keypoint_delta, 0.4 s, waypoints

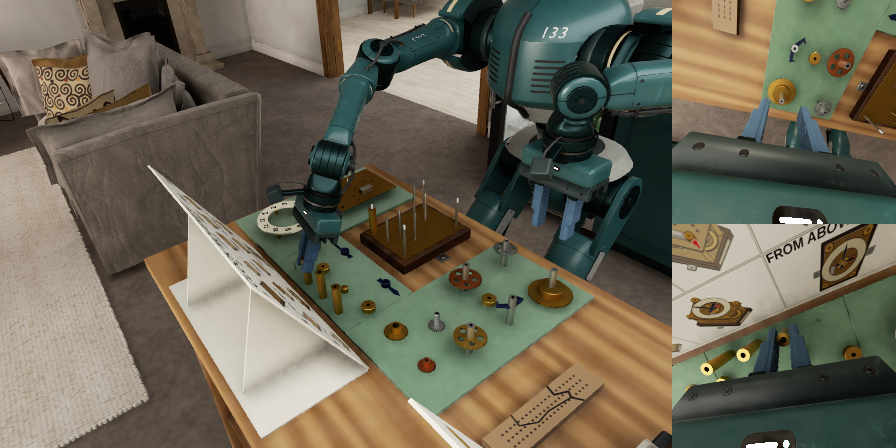R -116 571 720, -33 93 -15, -41 0 91, 15. L 287 449 613, -1 100 0, -56 0 83, 38. Base. Camera 621, -6 56 83, 99 10 0

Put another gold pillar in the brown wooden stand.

R501472501494501512506501486 B500500500
